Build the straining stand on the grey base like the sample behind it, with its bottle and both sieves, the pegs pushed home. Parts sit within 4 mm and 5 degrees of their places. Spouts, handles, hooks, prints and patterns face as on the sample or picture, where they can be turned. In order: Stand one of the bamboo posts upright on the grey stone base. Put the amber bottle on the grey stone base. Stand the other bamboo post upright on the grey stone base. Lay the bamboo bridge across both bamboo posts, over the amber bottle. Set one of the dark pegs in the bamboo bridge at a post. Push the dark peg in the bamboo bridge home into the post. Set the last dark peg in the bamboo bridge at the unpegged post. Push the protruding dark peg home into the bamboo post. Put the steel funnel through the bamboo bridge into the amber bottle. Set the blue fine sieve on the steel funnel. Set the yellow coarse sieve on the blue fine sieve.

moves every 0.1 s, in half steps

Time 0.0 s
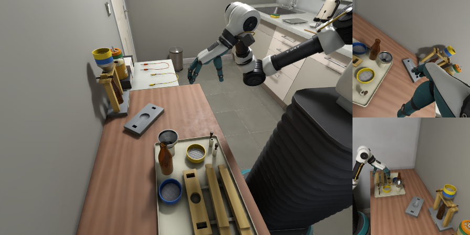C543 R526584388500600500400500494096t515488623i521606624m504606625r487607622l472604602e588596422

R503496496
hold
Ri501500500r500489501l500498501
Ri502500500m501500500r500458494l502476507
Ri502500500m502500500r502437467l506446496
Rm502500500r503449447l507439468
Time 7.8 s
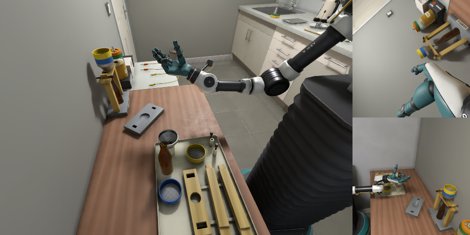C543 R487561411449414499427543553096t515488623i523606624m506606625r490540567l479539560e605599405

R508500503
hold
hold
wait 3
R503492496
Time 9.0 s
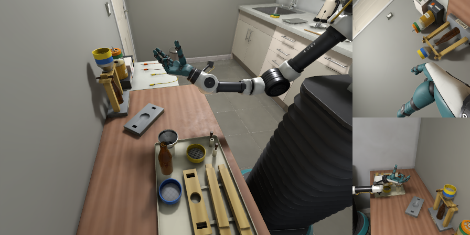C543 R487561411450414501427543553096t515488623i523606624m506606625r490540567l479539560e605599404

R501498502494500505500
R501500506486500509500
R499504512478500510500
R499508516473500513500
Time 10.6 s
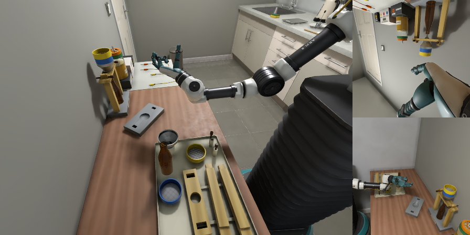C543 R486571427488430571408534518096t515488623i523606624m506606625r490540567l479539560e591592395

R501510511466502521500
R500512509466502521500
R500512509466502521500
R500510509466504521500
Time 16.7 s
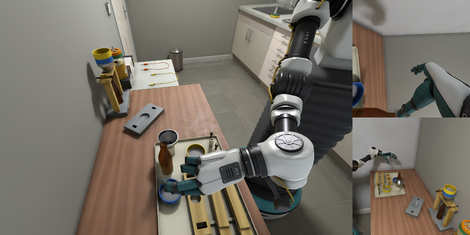C543 R503595297434560546429472435096t515488623i523606624m506606625r490540567l479539560e590577361

R510506502496504495500t500504501i500494501m500495500
R519516502491508491500t500512501i500485501m500488500
R529530502485512487500i501486501m500488500
R534538502481516483500t500513500i501489500m500488500
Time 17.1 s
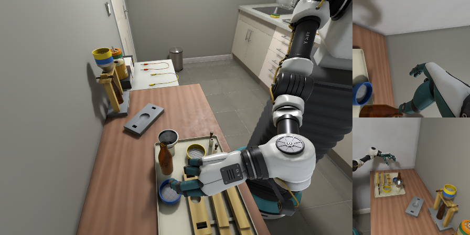C543 R507600297441567545424473442079t515499624i524591626m506595625r490540567l479539560e591578360

R538548502479520479500t500512500i500489500m500488500
R540550501477522475500t500513500i500489500m500488500
R541552503477524475500t500512500i500490500m500488500
R541552503476524476500t500506500i500499500m500498500r500500499l500500499
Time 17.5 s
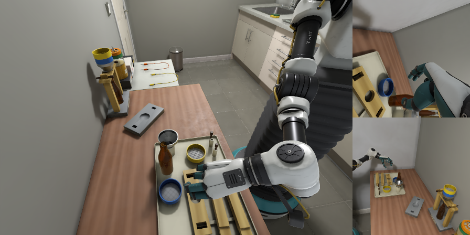C543 R515612298461582541412478458050t515514624i524578626m506580625r490540567l479539560e593577359

R543552502476524476500t501519497i499492499m500492498r500500497l500500498
R544554504477522475500t500502500i500497500m500497500r500500499l500500499
R543554502478524477500t501516497i499489498m500489498r500500498l500501499
R541554503478524477500t499493501i500502500m500501501r500500501l500500501
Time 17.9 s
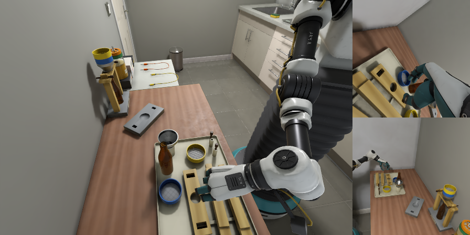C543 R524624297481593532404488476031t516526623i523571625m506573624r490540564l479539558e595578359

R538548502481522478500
R534542502482520480500i501506501
R528532502486516484500r500500501
R521522503490510489500
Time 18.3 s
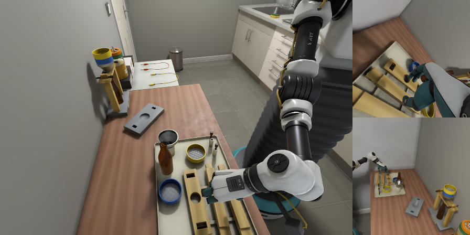C543 R530633297496597522401499489045t515517624i524577625m506577625r490540566l478539559e596579359

R512510501496506495500
R507500501499502498500
hold
R503496501
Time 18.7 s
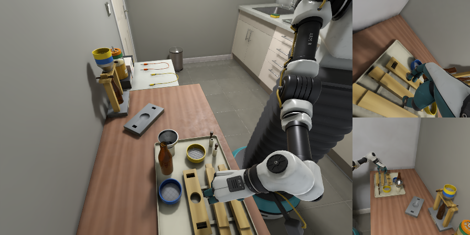C543 R531634297498598521400500491045t515517624i524577625m506577625r490540566l478539560e596579359

hold
hold
R500514504498500501500
R497532508
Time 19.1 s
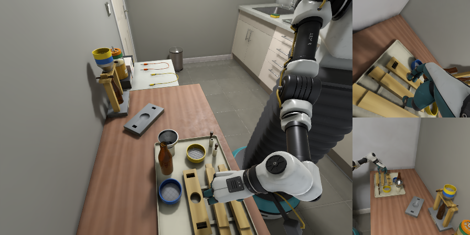C543 R531636297498598521400500491045t515517624i524577625m506577625r490540566l478539560e596579359

R497546512
R496544511
R500540509
R500532509
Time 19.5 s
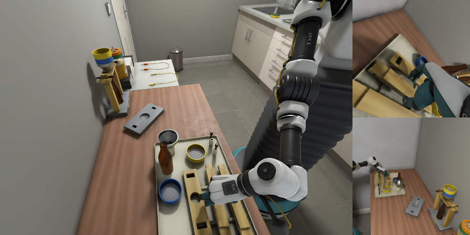C543 R530645299498598521400500491045t515517624i524577625m506577625r490540566l478539560e595579360

R502524508
R502518508
R503510505
R504502503498502501500
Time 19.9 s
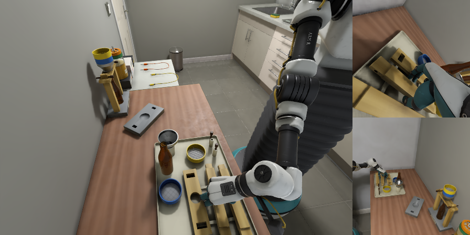C543 R530649300498598521400500491045t515517624i524577625m506577625r490540566l478539560e595578360

R503496501
hold
hold
R504496500t500505500i500495500m500495500
R505496502
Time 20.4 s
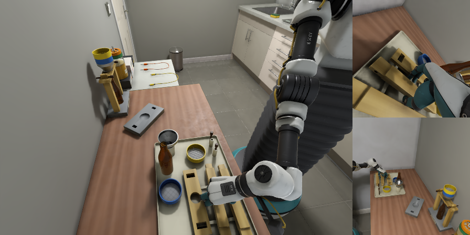C543 R530649300498598520400500492041t515519624i524574625m506575625r490540566l478539560e595578359

R507496501500498500500t500505500i500495500m500495500
Rt500504500i500495500m500495500
R505496502t500504500i500495500m500495500
Ri500495500m500495500
